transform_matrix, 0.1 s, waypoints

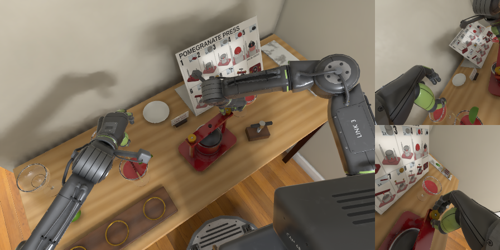R 507 -95 193, -1 2 -100, 30 -95 -2, 21, tips 14 28 124, 24 64 125, 6 64 125, -10 43 56, -22 42 51. L 471 262 307, 30 -10 -95, -89 32 -31, 44, tips 15 -18 124, 24 -77 125, 7 -76 125, -10 -41 66, -21 -40 59. Base. Camera 96 190 915, 48 -15 -87, -33 -94 -2
right matrix: 0.954 0.301 -0.007 0.507 0.301 -0.953 0.017 -0.095 -0.001 -0.018 -1.000 0.193; gripper: 0.021; thumb: 0.014 0.028 0.124; index: 0.024 0.064 0.125; middle: 0.006 0.064 0.125; ring: -0.010 0.043 0.056; little: -0.022 0.042 0.051
left matrix: -0.333 -0.895 0.297 0.471 -0.943 0.317 -0.103 0.262 -0.002 -0.314 -0.949 0.307; gripper: 0.044; thumb: 0.015 -0.018 0.124; index: 0.024 -0.077 0.125; middle: 0.007 -0.076 0.125; ring: -0.010 -0.041 0.066; little: -0.021 -0.040 0.059
base: 0.000 0.000 0.000

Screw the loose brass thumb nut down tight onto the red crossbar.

right matrix: 0.999 -0.050 -0.011 0.507 -0.050 -0.999 0.020 -0.095 -0.012 -0.020 -1.000 0.193; gripper: 0.007; thumb: 0.019 0.055 0.115; index: 0.022 0.054 0.122; middle: 0.006 0.053 0.121; ring: -0.010 0.044 0.055; little: -0.021 0.041 0.052
left matrix: -0.342 -0.891 0.298 0.470 -0.940 0.326 -0.105 0.261 -0.004 -0.316 -0.949 0.307; middle: 0.007 -0.077 0.125; ring: -0.010 -0.040 0.066; little: -0.021 -0.040 0.060
